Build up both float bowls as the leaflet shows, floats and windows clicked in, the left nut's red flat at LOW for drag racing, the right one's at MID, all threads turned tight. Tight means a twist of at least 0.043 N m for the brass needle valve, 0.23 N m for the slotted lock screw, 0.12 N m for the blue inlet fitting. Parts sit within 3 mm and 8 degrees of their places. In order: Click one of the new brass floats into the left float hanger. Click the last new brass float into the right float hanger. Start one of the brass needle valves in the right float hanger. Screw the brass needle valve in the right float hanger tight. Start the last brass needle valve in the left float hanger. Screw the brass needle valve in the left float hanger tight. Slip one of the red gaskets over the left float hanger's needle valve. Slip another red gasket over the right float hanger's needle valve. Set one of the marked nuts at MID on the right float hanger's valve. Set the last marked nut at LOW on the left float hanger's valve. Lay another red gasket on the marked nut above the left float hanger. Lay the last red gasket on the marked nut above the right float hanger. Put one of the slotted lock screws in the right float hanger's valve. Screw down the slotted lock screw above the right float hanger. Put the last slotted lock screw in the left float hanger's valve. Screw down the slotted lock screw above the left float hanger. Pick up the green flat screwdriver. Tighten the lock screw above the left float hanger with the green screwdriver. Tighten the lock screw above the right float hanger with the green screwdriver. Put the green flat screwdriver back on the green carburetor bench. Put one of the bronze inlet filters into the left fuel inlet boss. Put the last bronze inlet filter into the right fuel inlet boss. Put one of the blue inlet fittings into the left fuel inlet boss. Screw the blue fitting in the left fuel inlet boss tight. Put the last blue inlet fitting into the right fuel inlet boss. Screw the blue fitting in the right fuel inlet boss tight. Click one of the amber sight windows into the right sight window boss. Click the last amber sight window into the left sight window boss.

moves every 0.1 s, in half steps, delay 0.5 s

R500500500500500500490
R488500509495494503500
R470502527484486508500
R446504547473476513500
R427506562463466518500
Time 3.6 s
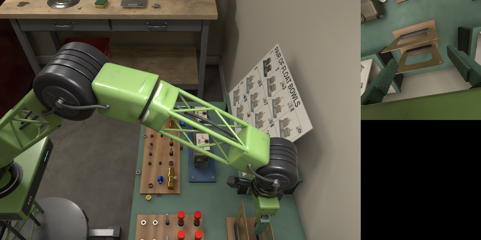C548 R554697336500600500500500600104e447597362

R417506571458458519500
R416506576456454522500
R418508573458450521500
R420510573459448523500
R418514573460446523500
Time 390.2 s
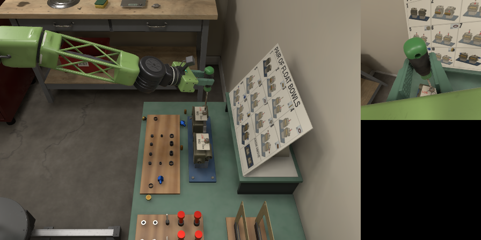C548 R531668450586536536538501407033e368609411

R500504500
hold
hold
R504504500500508502500
R506506500498514504500
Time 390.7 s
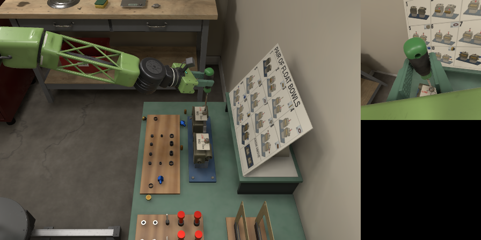C548 R531669450586536536538501407033e368609411

R508508499498516506500
R508508497498518506500
R506508498498524504500
R504506496500532502500
R501506492502540500500
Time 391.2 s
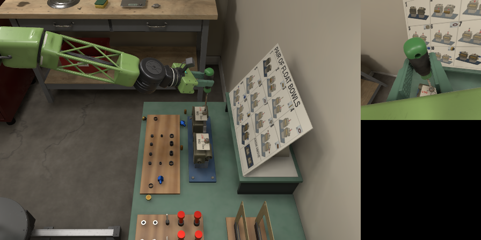C548 R531669450587536534536501407033e368609412

R497506492502544498500
R495506492502536498500
R498506496502522500500
R500506498500510500500
hold
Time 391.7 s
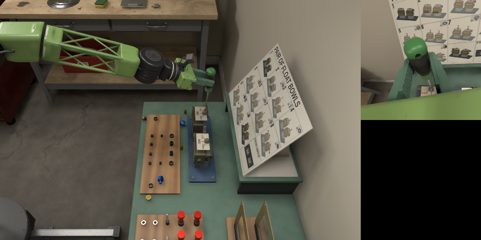C548 R532670449590540516517500402033e367610417

hold
hold
R498506494500528498500
R493506492500546496500
R494506496500536498500
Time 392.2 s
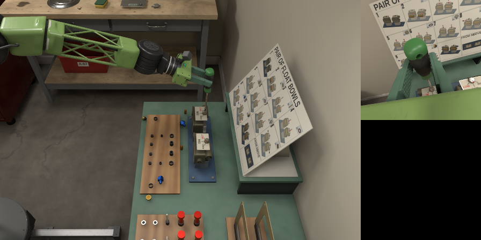C548 R532669448592538496496500400034e367610423

hold
hold
hold
R502506500500498502500
R502504502500492502500
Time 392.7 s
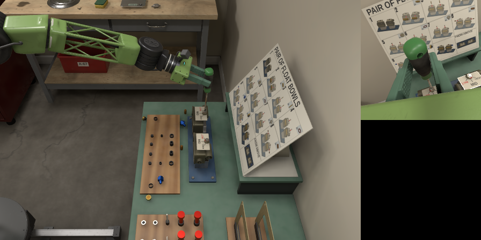C548 R531669447591536482480500402034e367612428

R502500502
R500496502498496502500
R500490500
R500484498500500500500
hold
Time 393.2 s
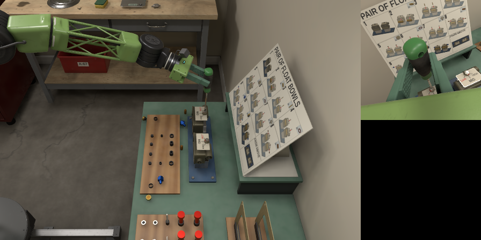C548 R531669447591536478476501403033e368613429

R500496502
hold
hold
R498498474500498498500
R496494444498494498500
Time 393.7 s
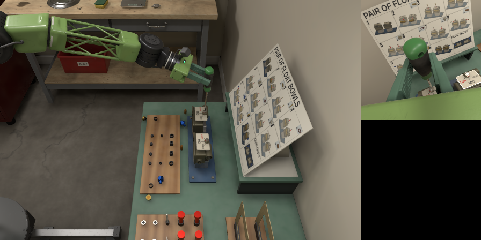C548 R531668447591537481479500402033e367612428

R494490412498492498500
R493488396500490498500
R492490386500490500500
R493490388500490500500
R493496402500492500500
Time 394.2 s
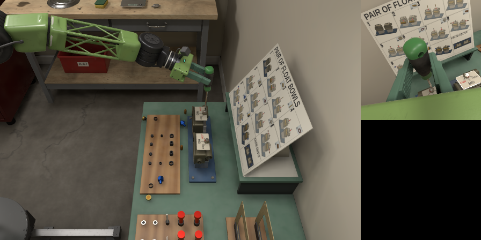C548 R531667445591536481479500402033e367611427

R495504422500494502500
R497512458500496502500
R499516486
R500514498
R500504498
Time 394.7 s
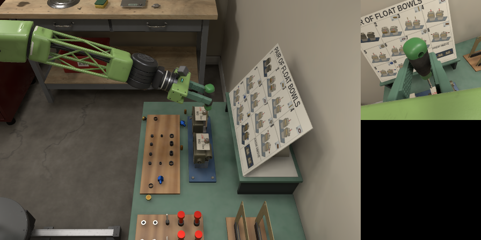C548 R529664417593535489488500401033e362604409

hold
hold
R510502525500494500500
R515506547500490500500
R512506535500492500500
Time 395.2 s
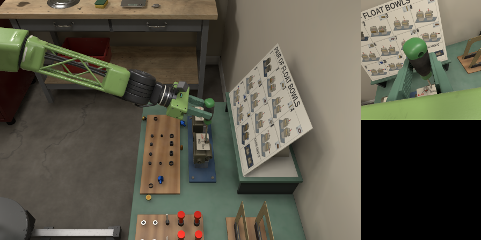C548 R529667406593536492491500400033e362603403

hold
hold
hold
hold
hold
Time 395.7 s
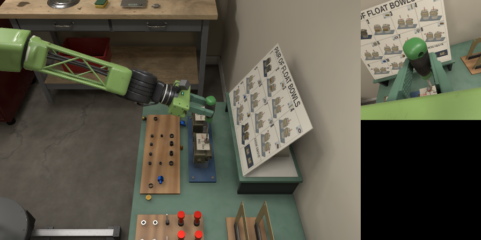C548 R530668411593536495495500400033e364604404

R500502500
R500504500
R500504500
R500506500
R500506500
R500506500
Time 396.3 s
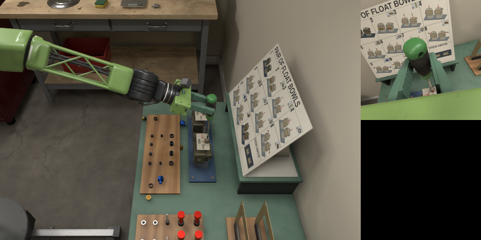C548 R531668413593536497497500400033e364605404

hold
R500508500
hold
hold
R502500502
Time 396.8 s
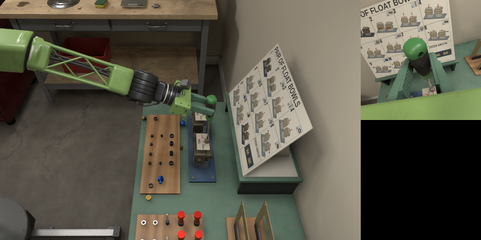C548 R531669412593536497497500400033e364605404

R502494502
hold
R500494500
hold
hold
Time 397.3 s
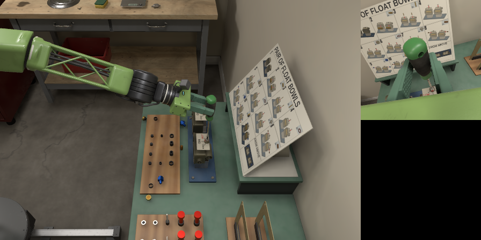C548 R531669412593535497497500400033e364605404

hold
R500502500
R500504500
R500506500
hold
R500504500
R500506500
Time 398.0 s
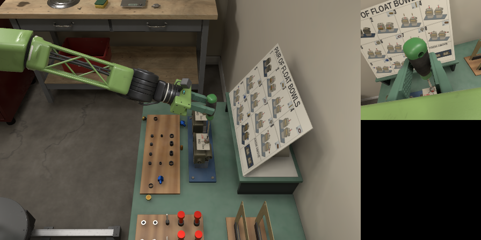C548 R531668413593536497497500400033e364605404

R500508500
hold
hold
R500500500
R500494500
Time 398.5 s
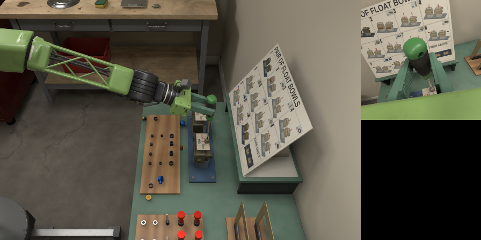C548 R531669413593536497497500400033e365605404

R500492500
hold
hold
hold
hold
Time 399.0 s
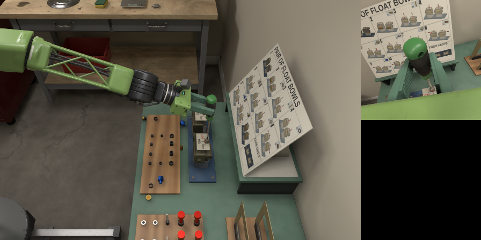C548 R531669413593536497497500400033e364605404

R500500498
hold
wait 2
R500500500
R500504500
R500506500
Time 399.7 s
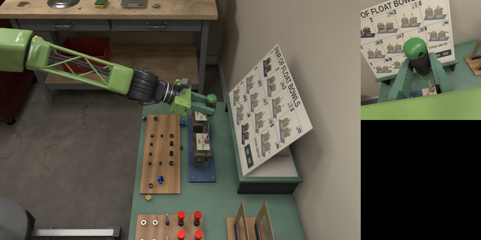C548 R531668412593536497497500400033e364605404

R500506500
R500504500
R500506500
R500508500
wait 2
R504506500500506502500
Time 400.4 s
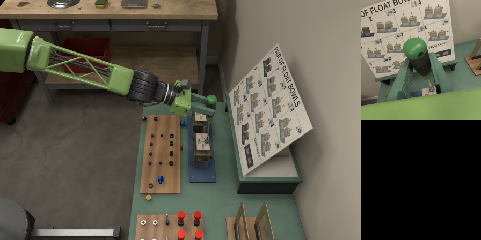C548 R531669412593536497497500400033e364605404

R504506498500512502500
R504506498500514502500
R506506498500514504500
R506506498500512504500
R504506496502512502500
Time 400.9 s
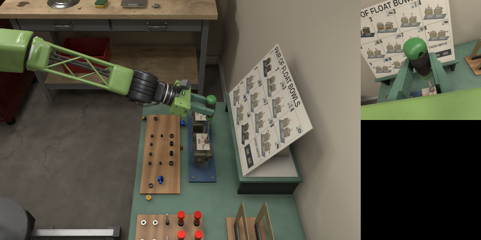C548 R531669412593535497497500400033e364605404

R504506496502516502500
R500506496500530500500
R496504496498542496500
R494504494500546496500
R496506496502542498500
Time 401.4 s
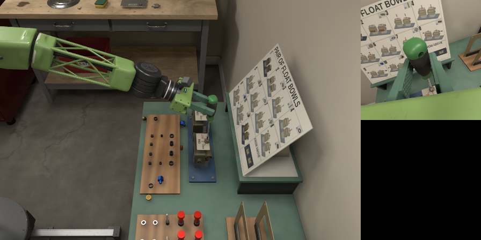C548 R532669412592538486485499401033e366606408

R498506498504524498500
hold
R500506498504502500500
hold
hold
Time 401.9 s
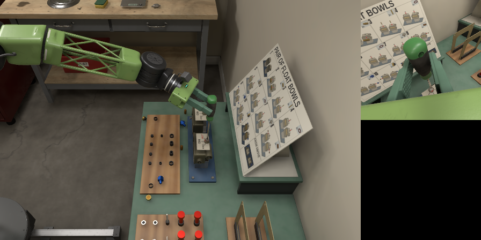C548 R531669410584536459457498410033e369612416

R502506502502492502500
R504504502502486502500
R502500500
R500496502
R500488502
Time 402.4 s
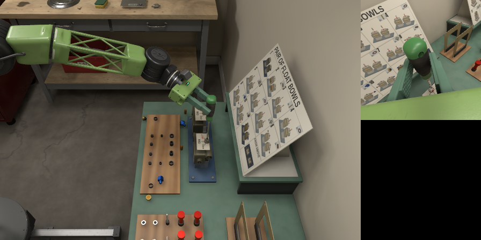C548 R530669410579535450447499415033e371615419

R500484500
R500490498
hold
hold
R500498496500490496500
